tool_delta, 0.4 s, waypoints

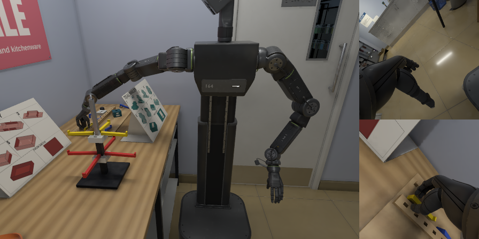R -577 544 1176, 15 99 6, -99 15 -1, 23, tips 13 21 104, 19 57 105, 5 57 106, -8 34 56, -18 33 50. L 456 798 868, 0 100 0, 9 0 100, 81, tips 13 10 103, 18 -89 104, 3 -90 105, -11 -90 102, -24 -88 86. Base. Camera 1386, -1 39 92, 100 2 0

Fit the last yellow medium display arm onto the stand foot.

R500501502500500499497t500504500i499497500m500495500r500500500l500501501 L500500500500500500500t500500500 B500500500
